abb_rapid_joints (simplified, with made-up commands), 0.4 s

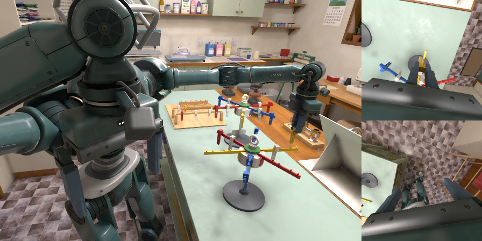R joints 147 70 -111 110 -60 114 -117, 331 -345 1290, -1 0 -100, -35 -94 0, 110. L joints 93 28 -75 47 -100 104 48, 615 287 1146, 0 0 -100, 50 -87 0, 16. Torso joints 492. Base. Camera 503 -538 1511, -35 83 -44, 92 40 3
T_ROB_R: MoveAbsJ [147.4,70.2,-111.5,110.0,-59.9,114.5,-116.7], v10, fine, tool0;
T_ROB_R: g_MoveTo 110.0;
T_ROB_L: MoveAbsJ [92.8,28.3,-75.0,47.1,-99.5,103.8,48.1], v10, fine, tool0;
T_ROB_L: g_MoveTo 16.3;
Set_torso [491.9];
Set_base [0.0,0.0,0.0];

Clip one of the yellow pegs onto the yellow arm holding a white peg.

T_ROB_R: MoveAbsJ [147.4,70.1,-111.5,109.9,-59.9,114.4,-116.7], v10, fine, tool0;
T_ROB_L: MoveAbsJ [91.2,28.3,-75.2,47.2,-99.8,102.0,48.1], v30, fine, tool0;
T_ROB_L: g_MoveTo 0.3;
Set_base [-0.1,0.1,0.0];
